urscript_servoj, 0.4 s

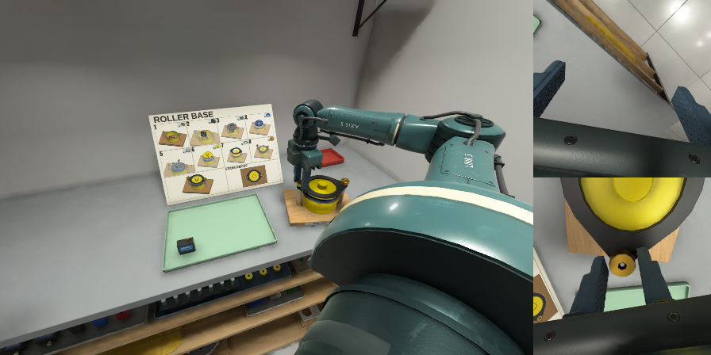R joints 49 92 -50 98 -89 88 120, 364 -526 112, 0 0 -100, -91 40 0, 31. L joints 104 25 -70 89 -77 115 -111, 442 98 324, 0 0 -100, 0 100 0, 110. Torso joints 350. Base. Head -48 35. Camera 88 -65 495, 55 -61 -57, -74 -67 0
servoj([0.8477, 1.5972, -0.8787, 1.7018, -1.5570, 1.5361, 2.0969]) # right
rq_move(183) # right
servoj([1.8116, 0.4393, -1.2290, 1.5572, -1.3366, 2.0085, -1.9332]) # left
rq_move(0) # left
set_torso([0.350])
set_base([0.000, 0.000, 0.0000])
set_head([-0.8354, 0.6091])

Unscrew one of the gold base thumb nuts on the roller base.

servoj([0.8382, 1.5936, -0.8677, 1.7010, -1.5610, 1.5428, 2.5038]) # right
rq_move(255) # right
set_base([0.000, 0.000, -0.0001])
